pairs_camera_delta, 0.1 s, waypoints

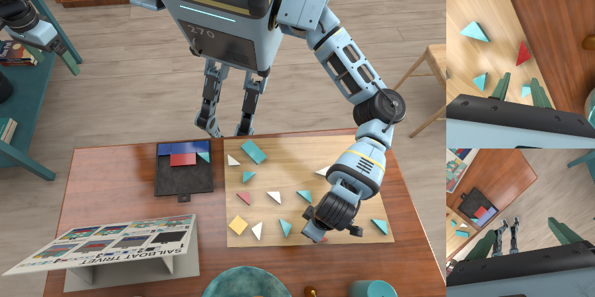R -438 -225 698, 3 45 89, -91 -35 21, 110. L 269 240 814, 3 44 90, -61 71 -33, 42. Camera 918, -2 -45 -89

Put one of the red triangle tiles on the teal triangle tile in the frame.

R: position x=+0 y=+0 z=+0 | L: position x=+25 y=+22 z=+1 rotation rx=-1.2 ry=+1.4 rz=+2.5
